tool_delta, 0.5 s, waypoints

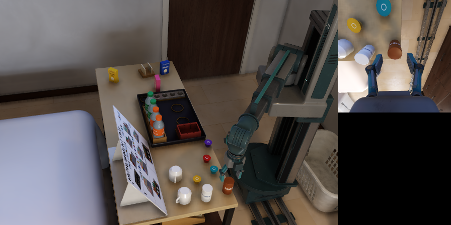R 295 1124 902, 0 100 0, 97 0 24, 62. Base. Camera 1225, 2 66 75, 100 -4 0

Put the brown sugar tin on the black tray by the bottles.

R500500533500500500500
